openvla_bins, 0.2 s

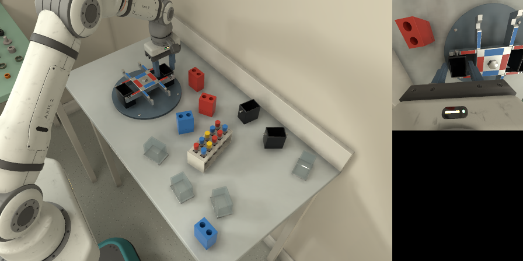R -109 -212 1121, -1 62 79, -80 47 -38, 50. Base. Camera 818, 1 -62 -79

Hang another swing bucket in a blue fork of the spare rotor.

135 121 109 129 135 136 135 128 128 128
